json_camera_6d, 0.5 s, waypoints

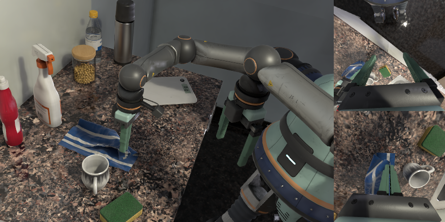R -123 103 957, -16 82 55, -37 47 -81, 2. L 149 83 774, -13 76 64, 42 62 -66, 80. Camera 1684, 13 -76 -64
{"right": {"position": [-0.123, 0.103, 0.957], "rotation": [0.916, 0.333, -0.224, -0.366, 0.466, -0.806], "gripper": 0.002}, "left": {"position": [0.149, 0.083, 0.774], "rotation": [0.896, -0.183, 0.403, 0.423, 0.624, -0.657], "gripper": 0.080}}

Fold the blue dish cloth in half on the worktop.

{"right": {"position": [-0.116, 0.143, 0.967], "rotation": [0.916, 0.333, -0.223, -0.366, 0.466, -0.806], "gripper": 0.003}, "left": {"position": [0.149, 0.083, 0.774], "rotation": [0.897, -0.183, 0.403, 0.423, 0.623, -0.658], "gripper": 0.080}}
